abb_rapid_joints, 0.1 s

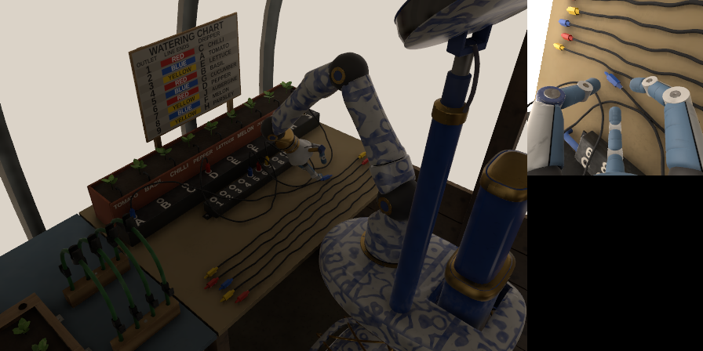R joints 15 35 17 111 -49 67 -43, 429 -152 71, -27 -57 -78, 14 77 -62, 44, tips 0 -30 147, 26 15 147, -26 15 147. Torso joints 488. Base. Camera -322 887 1037, 55 -57 -62, -73 -68 -1
MoveAbsJ [14.6,35.0,16.9,110.6,-49.3,66.9,-42.6], vmax, fine, tool0;
g_MoveTo 44.2;
Set_thumb [0.0,-29.9,146.6];
Set_index [26.2,15.0,146.7];
Set_middle [-26.2,15.2,146.8];
Set_torso [488.3];
Set_base [0.0,0.0,0.0];

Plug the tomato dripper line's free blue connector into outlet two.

MoveAbsJ [16.5,36.9,15.8,110.8,-51.7,64.8,-46.1], vmax, fine, tool0;
g_MoveTo 44.4;
Set_thumb [0.0,-30.5,146.3];
Set_index [26.6,15.4,146.8];
Set_middle [-26.7,15.9,146.5];
Set_base [-0.1,0.0,0.0];
